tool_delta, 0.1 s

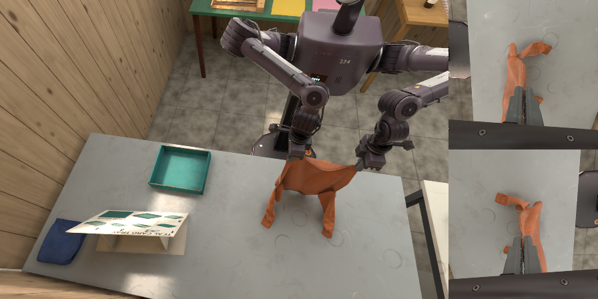R 222 815 401, -2 99 -11, 17 11 98, 3. L 458 816 361, -2 99 -11, -16 -11 -98, 2. Base. Camera 1231, -2 88 47, 100 3 0

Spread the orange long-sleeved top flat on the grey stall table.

R500508476496500500497 L500491475503500500498 B500500500
